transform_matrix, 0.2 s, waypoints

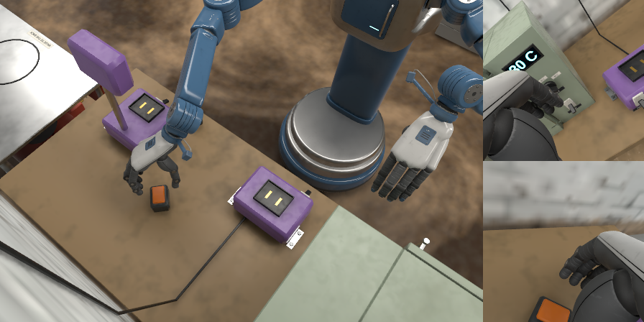R 1071 -184 132, 17 20 -97, 74 -67 -1, 90, tips 22 11 177, 30 122 178, 6 122 178, -18 123 173, -37 117 158. L 663 365 299, 0 0 -100, -100 0 0, 136, tips 21 16 175, 30 -148 177, 6 -149 178, -18 -150 173, -40 -147 146. Camera 1335 354 1265, -39 -30 -87, -62 78 1
right matrix: 0.653 0.738 0.167 1.071 0.712 -0.674 0.196 -0.184 0.257 -0.009 -0.966 0.132; gripper: 0.090; thumb: 0.022 0.011 0.177; index: 0.030 0.122 0.178; middle: 0.006 0.122 0.178; ring: -0.018 0.123 0.173; little: -0.037 0.117 0.158
left matrix: 0.000 -1.000 0.000 0.663 -1.000 0.000 0.000 0.365 0.000 0.000 -1.000 0.299; gripper: 0.136; thumb: 0.021 0.016 0.175; index: 0.030 -0.148 0.177; middle: 0.006 -0.149 0.178; ring: -0.018 -0.150 0.173; little: -0.040 -0.147 0.146

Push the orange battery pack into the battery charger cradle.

right matrix: 0.656 0.732 0.183 1.073 0.707 -0.681 0.190 -0.185 0.264 0.005 -0.965 0.127; thumb: 0.022 0.011 0.176; little: -0.038 0.122 0.156
left matrix: 0.000 -1.000 -0.002 0.661 -1.000 0.000 0.001 0.366 -0.001 0.002 -1.000 0.300
